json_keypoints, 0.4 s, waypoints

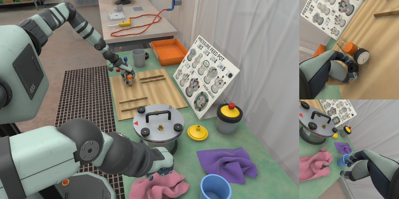R 469 -312 259, 0 0 -100, 91 42 0, 22, tips 13 22 105, 20 56 105, 5 56 105, -8 34 56. L 424 485 28, -1 0 -100, -100 0 1, 26, tips 13 -19 104, 20 -57 105, 6 -58 105, -9 -34 51. Camera 427 -577 719, 9 77 -63, 99 -14 -3
{"right": {"points": [469.2, -311.7, 379.3, 450.1, -320.5, 259.3, 488.0, -302.8, 259.3], "thumb": [12.6, 21.9, 104.7], "index": [19.6, 56.4, 105.2], "middle": [5.3, 56.4, 105.4], "ring": [-8.5, 33.7, 55.6]}, "left": {"points": [425.3, 484.2, 148.4, 400.5, 484.6, 28.7, 446.8, 484.9, 28.1], "thumb": [12.7, -19.0, 104.2], "index": [19.9, -57.4, 105.0], "middle": [5.7, -58.5, 105.1], "ring": [-8.5, -33.9, 51.0]}}

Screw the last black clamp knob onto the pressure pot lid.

{"right": {"points": [469.4, -311.7, 379.3, 450.2, -320.5, 259.3, 488.4, -302.6, 259.3], "thumb": [12.7, 21.5, 104.8], "middle": [5.3, 55.8, 105.4], "ring": [-8.6, 33.7, 55.8]}, "left": {"points": [426.4, 482.2, 184.0, 409.1, 482.7, 64.2, 440.4, 482.8, 63.8], "thumb": [13.7, -30.9, 101.4], "index": [19.1, -51.2, 103.4], "middle": [5.5, -52.3, 103.1], "ring": [-8.5, -33.9, 49.0]}}
